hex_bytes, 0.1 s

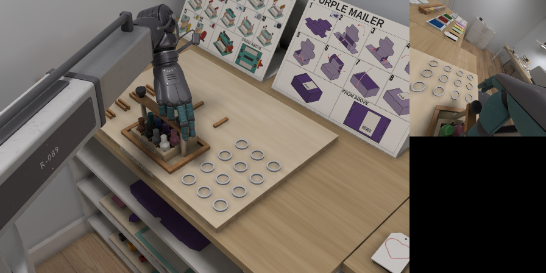R -74 723 871, 1 100 2, 30 1 -95, 93, tips 15 -10 122, 24 103 119, 6 105 123, -8 31 78, -18 32 70. Base. Camera 868, -2 67 75, 100 3 0

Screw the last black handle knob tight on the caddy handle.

8037FD7B481B81F800000800800800800800800800800800800800800800800800800800800
